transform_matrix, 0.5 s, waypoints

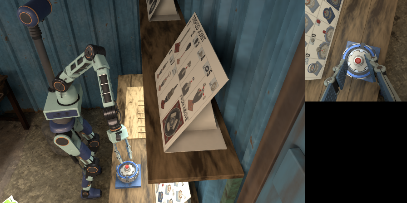R 379 -499 987, 16 -36 -92, -92 -39 0, 45. Base. Camera 434 -1378 2135, 9 75 -65, 99 -14 -2
matrix: 0.362 -0.919 0.158 0.379 -0.845 -0.395 -0.360 -0.499 0.393 -0.003 -0.919 0.987; gripper: 0.045
base: 0.000 0.000 0.000

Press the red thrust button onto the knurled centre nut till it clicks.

matrix: 0.358 -0.921 0.154 0.339 -0.848 -0.389 -0.360 -0.444 0.392 -0.001 -0.920 1.049; gripper: 0.127
